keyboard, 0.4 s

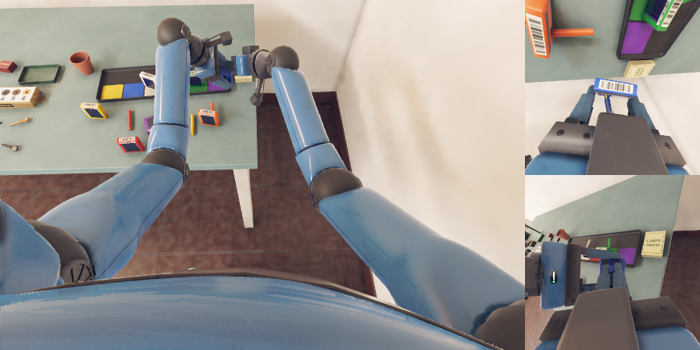R -85 570 644, -59 55 59, 81 36 47, 9. L -113 609 652, 41 84 36, -8 -36 93, 59. Camera 733, 0 89 45, 100 0 0

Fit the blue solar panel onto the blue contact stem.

R> a4 r2 x8 L> x11
